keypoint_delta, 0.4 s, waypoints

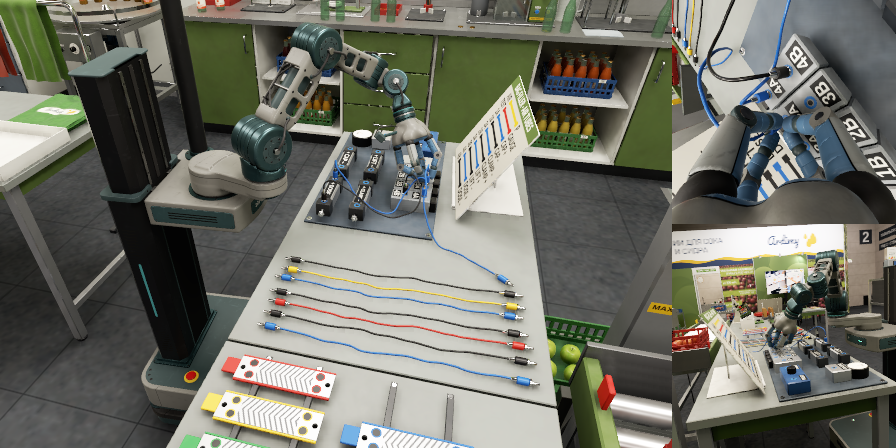R 236 656 1134, 30 82 -49, 31 40 86, 8, tips 0 -15 156, 10 0 154, 0 12 154, -22 0 158. Base. Camera 1584, 0 59 81, 100 1 0

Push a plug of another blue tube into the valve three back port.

R501504500502502506497496493t500504498i498500499m500497498r513500494 B500500500
